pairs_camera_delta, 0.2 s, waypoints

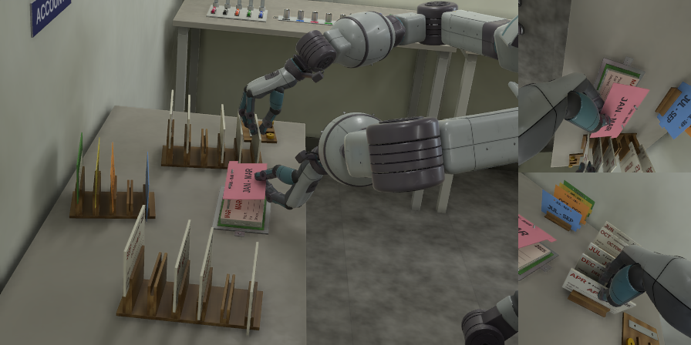R -5 -121 2165, -18 90 40, -98 -13 -14, 3, tips 21 45 154, 34 67 155, 9 68 155. L 6 19 1913, -76 -18 63, -6 -94 -34, 0, tips 22 -50 153, 27 -66 154, 6 -64 154. Base. Camera 907, 8 -90 -42

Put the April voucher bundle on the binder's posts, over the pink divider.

R: position x=+0 y=-3 z=-1 rotation rx=+0.0 ry=+0.0 rz=+0.0 grip=-3 thumb thumb_x=+4 thumb_y=+33 thumb_z=-15 index index_x=-4 index_y=-15 index_z=-7 middle middle_x=-1 middle_y=-14 middle_z=-8 | L: position x=+2 y=+1 z=-1 thumb thumb_x=+5 thumb_y=-36 thumb_z=-17 index index_x=+2 index_y=+21 index_z=-10 middle middle_x=+1 middle_y=+12 middle_z=-6 | base forward=+0 left=+0 turn_left=+0.0
